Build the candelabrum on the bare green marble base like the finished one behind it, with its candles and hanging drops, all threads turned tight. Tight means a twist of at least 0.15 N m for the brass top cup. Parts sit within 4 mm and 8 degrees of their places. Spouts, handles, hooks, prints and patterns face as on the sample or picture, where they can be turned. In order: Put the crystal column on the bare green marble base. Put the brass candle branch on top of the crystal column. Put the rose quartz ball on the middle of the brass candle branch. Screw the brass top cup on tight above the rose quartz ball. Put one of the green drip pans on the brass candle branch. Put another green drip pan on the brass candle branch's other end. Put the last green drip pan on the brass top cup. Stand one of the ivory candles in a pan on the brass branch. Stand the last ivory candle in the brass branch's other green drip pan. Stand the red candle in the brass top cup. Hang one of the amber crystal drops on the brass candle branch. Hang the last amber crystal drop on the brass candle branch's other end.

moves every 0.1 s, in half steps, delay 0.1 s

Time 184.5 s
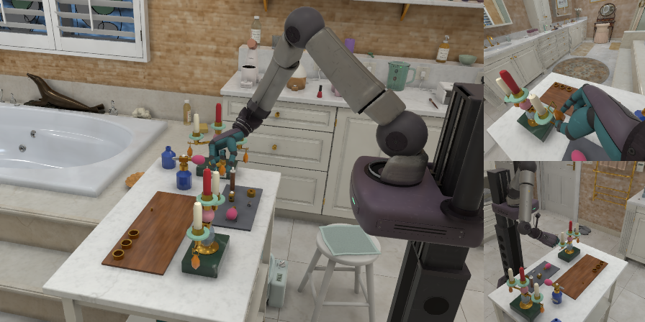C526 R491643529500572431400500500009t515528624i516560625m506544564r490542558l479541552e540538520

R506628503467526505500t502508498
R505614497473522504500
R502580486483514503500
R498546473492508501500
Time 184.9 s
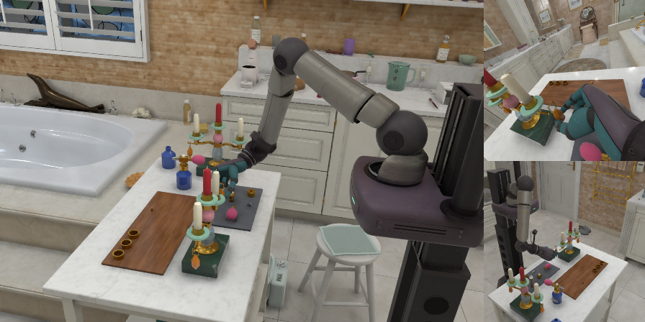C526 R491665529487556418401500516008t516529624i516560625m506544564r490542558l479541552e536559533

R498518475
R499506482
hold
hold
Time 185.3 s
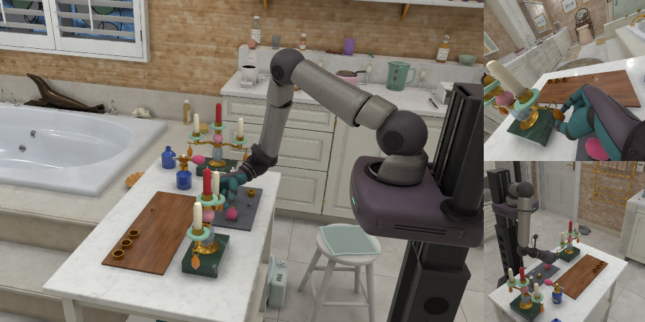C526 R490671525484553417402500519008t517529624i516560625m506544564r490542558l479541552e535564535

hold
R498500498502494502500
R497500493502488502500
R496502489499482504500
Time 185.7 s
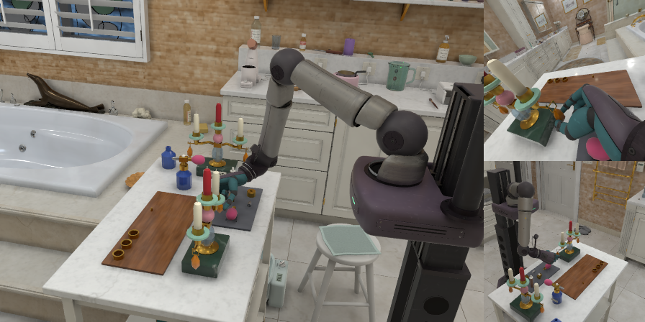C526 R490671525485553417402499518008t517529624i516560625m506544564r490542558l479541552e535564535

R494502487499478504500
R496502485500480502500
R496502485500486502500
R497502483
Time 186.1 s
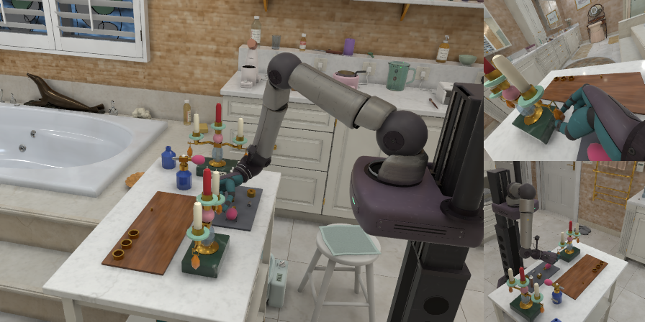C526 R489672523494553416400498506008t517529624i516560625m506544564r490542558l479541552e533567534

R497502479
R497502479
R499504482
R500506490
